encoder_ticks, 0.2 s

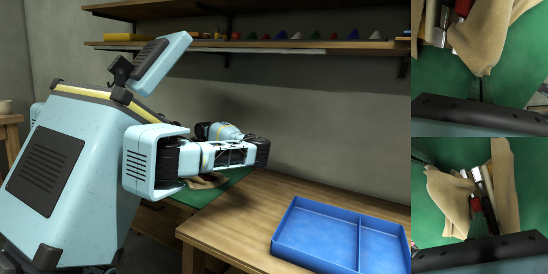R joints 118 29 -87 102 86 -87 -12, 502 -88 31, 2 6 -100, 100 -9 1, 0. L joints 118 22 -91 107 88 -89 0, 443 48 14, -5 0 -100, -99 -10 5, 3. Torso joints 326. Base. Camera -428 -712 513, 81 53 -27, 56 -83 5
3387,2378,1053,3213,3026,1054,1917,0,3386,2304,1014,3266,3047,1038,2050,3,326,0,0,2048

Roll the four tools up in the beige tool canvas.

3379,2378,1048,3211,3021,1060,1914,0,3387,2311,1022,3290,3036,1042,2145,4,326,0,0,2048
